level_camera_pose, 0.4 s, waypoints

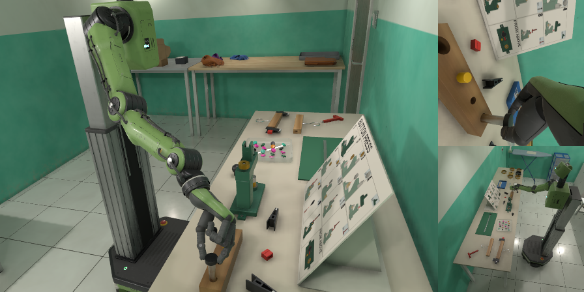R -43 477 503, -22 71 -67, 95 0 -31, 11, tips 15 28 124, 15 65 125, 7 44 68, -10 41 59. Base. Camera 574, -2 41 91, 100 6 0
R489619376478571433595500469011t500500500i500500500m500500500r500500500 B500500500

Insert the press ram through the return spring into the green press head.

R490611376476571434594500466000t501514496i502487496m500500495r500502498
